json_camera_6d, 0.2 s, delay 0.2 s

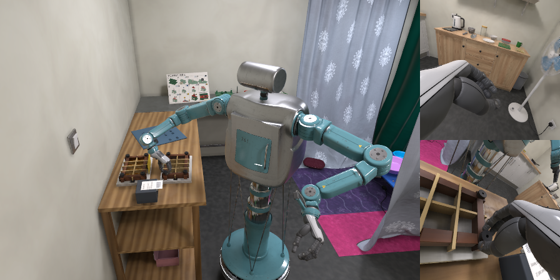R -268 187 1695, 1 88 47, 87 22 -45, 21, tips 15 28 124, 24 64 126, 6 64 126. L 302 384 974, -68 72 -12, -54 -39 74, 13, tips 15 -33 124, 21 -61 125, 4 -61 125. Base. Camera 1020, -1 -88 -47
{"right": {"position": [-0.268, 0.187, 1.695], "rotation": [0.497, -0.410, 0.765, 0.868, 0.221, -0.445], "gripper": 0.021, "thumb": [0.015, 0.028, 0.124], "index": [0.024, 0.064, 0.126], "middle": [0.006, 0.064, 0.126]}, "left": {"position": [0.302, 0.384, 0.974], "rotation": [-0.487, -0.574, -0.658, -0.545, -0.390, 0.743], "gripper": 0.013, "thumb": [0.015, -0.033, 0.124], "index": [0.021, -0.061, 0.125], "middle": [0.004, -0.061, 0.125]}, "base": [0.000, 0.000, 0.000]}

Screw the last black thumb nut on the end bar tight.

{"right": {"position": [-0.268, 0.187, 1.695], "rotation": [0.654, -0.361, 0.665, 0.756, 0.296, -0.583], "gripper": 0.003, "thumb": [0.017, 0.048, 0.117], "index": [0.022, 0.054, 0.122], "middle": [0.005, 0.054, 0.121]}, "left": {"position": [0.302, 0.384, 0.974], "rotation": [-0.487, -0.574, -0.658, -0.545, -0.389, 0.743], "gripper": 0.013, "thumb": [0.015, -0.033, 0.124], "index": [0.021, -0.061, 0.125], "middle": [0.004, -0.060, 0.125]}, "base": [0.000, 0.000, 0.000]}
